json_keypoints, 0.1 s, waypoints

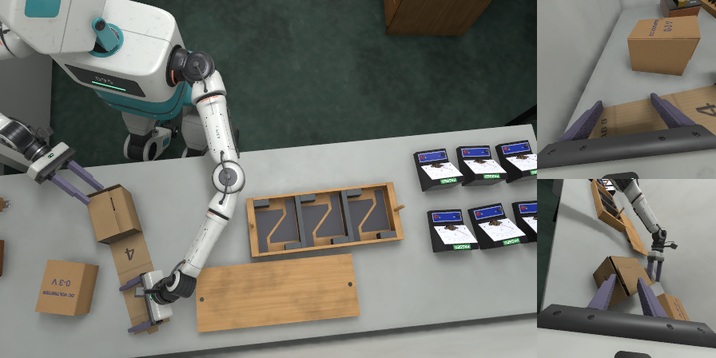R 437 0 106, 36 85 -38, 81 -9 57, 50. L 727 190 22, 45 -63 -63, -83 -55 -5, 110. Base. Camera 540 563 1227, -24 -6 -97, -26 97 0
{"right": {"points": [393.4, -101.6, 152.0, 408.5, 3.3, 85.9, 465.4, -2.9, 125.9]}, "left": {"points": [672.6, 265.3, 97.4, 672.7, 154.1, 18.0, 781.4, 225.7, 25.0]}, "base": [0.0, 0.0, 0.000]}

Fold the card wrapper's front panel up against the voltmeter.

{"right": {"points": [387.1, -86.5, 149.1, 402.5, 18.4, 83.0, 459.3, 12.0, 122.9]}, "left": {"points": [671.4, 265.9, 93.1, 671.9, 156.2, 11.7, 780.6, 227.6, 20.7]}, "base": [-0.6, 0.0, 0.000]}
